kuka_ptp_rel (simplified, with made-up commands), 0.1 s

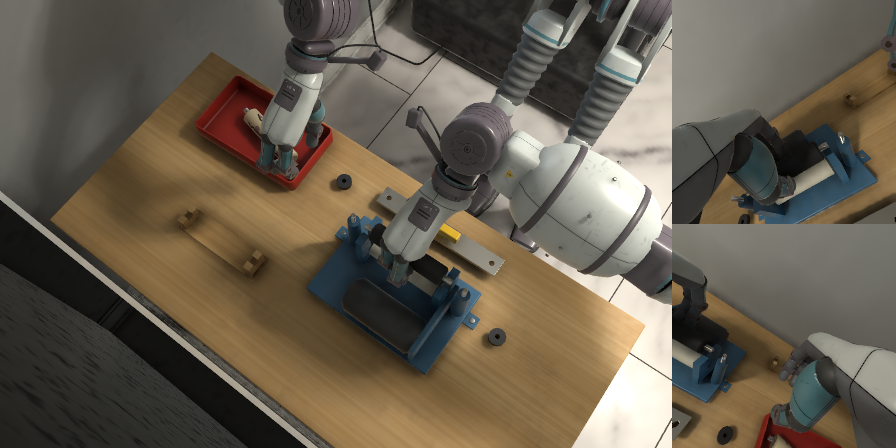R joints 135 69 -112 137 -127 70 -103, 595 -240 172, 1 0 -100, 100 -2 1, 41, tips 21 27 153, 30 89 155, 6 89 154. L joints 99 35 -79 127 41 -96 84, 623 -1 131, 0 0 -100, -100 1 0, 29, tips 21 -33 153, 30 -82 155, 5 -82 155. Torso joints 432. Base. Camera 948 181 1142, -27 -28 -92, -60 80 -7

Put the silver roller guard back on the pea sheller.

R: GRIP(41.1)
L: PTP_REL {A1 -0.54, A2 -0.03, A3 -0.33, A4 -0.24, A5 -0.73, A6 0.38, A7 0.00}
L: GRIP(13.4)
